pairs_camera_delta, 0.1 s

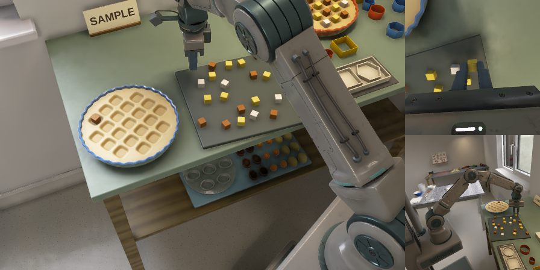R -26 -194 1086, -1 58 82, -11 -81 57, 17. Camera 829, 1 -58 -81

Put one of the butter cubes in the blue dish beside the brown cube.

position x=-26 y=+0 z=-28 rotation rx=-0.3 ry=+3.6 rz=+4.8 grip=-1
